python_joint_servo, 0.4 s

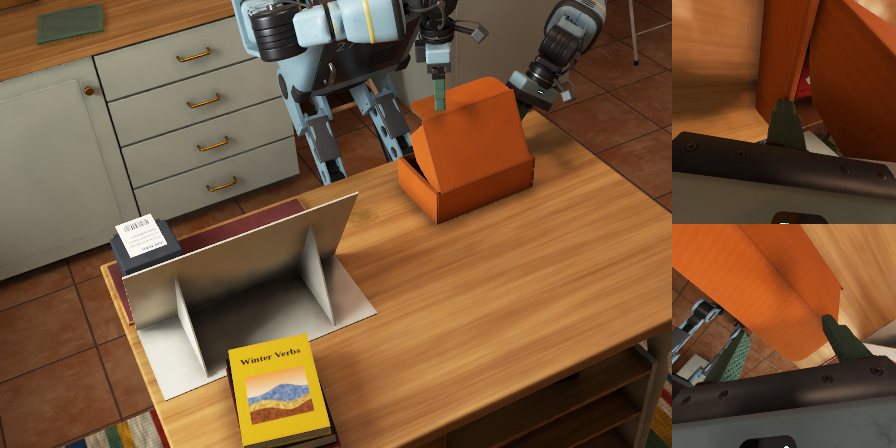R joints 143 19 -89 89 106 -96 11, 517 -50 241, 5 0 -100, 87 -50 4, 88. L joints 114 49 -85 104 107 -61 47, 516 126 86, -1 -59 -81, -3 -81 59, 0. Torso joints 311. Base. Camera 1814 -822 1163, -71 28 -64, 43 90 -9
right.servo_j([2.488, 0.323, -1.560, 1.556, 1.844, -1.677, 0.198])
right.gripper.move(0.088)
left.servo_j([1.995, 0.854, -1.485, 1.822, 1.863, -1.067, 0.825])
left.gripper.move(0.000)
torso.move(0.311)
base.move(0.000, 0.000, 0.000)

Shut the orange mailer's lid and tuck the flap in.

right.servo_j([2.489, 0.310, -1.558, 1.513, 1.841, -1.688, 0.170])
left.servo_j([1.987, 0.844, -1.497, 1.811, 1.850, -1.068, 0.828])
